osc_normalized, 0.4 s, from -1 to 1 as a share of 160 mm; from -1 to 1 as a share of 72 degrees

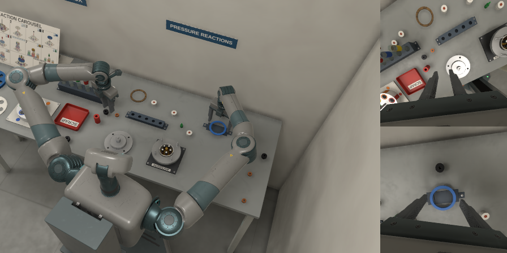R 754 -167 49, 0 0 -100, -12 -99 0, 106. L 468 322 201, 0 0 -100, -21 -98 0, 36. Base. Camera -333 -439 1623, 52 21 -83, 46 -89 6

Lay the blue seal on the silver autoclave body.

[-0.003, 0.008, -0.031, 0.000, 0.000, 0.000, -0.65, -0.021, -0.034, -0.007, -0.001, 0.001, 0.014, 0.38, 0.000, 0.000, 0.000]
